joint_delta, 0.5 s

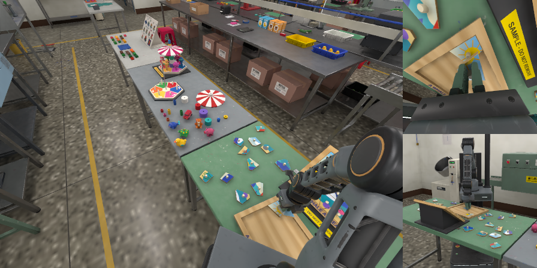R joints 6 26 136 1 18 -31, 368 -29 80, 0 1 -100, 42 -91 0, 11. Torso joints 548. Base. Camera 13 197 776, 63 26 -74, 38 -92 0

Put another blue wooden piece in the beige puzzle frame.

R559529513500461315489 B500500500
